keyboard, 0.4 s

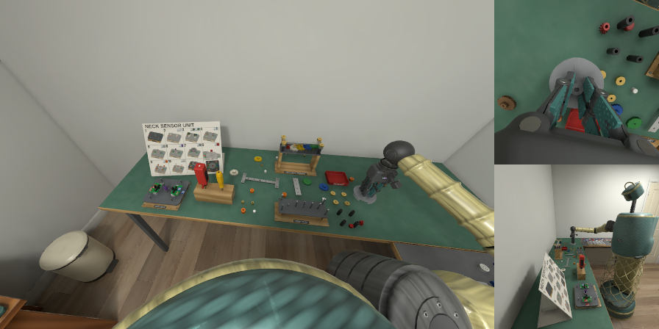R 560 625 471, 0 100 -1, -99 0 12, 18. Base. Head -24 44. Camera 725, 0 69 72, 100 0 0

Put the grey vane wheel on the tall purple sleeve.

> a77 r18 w42 q2 x18
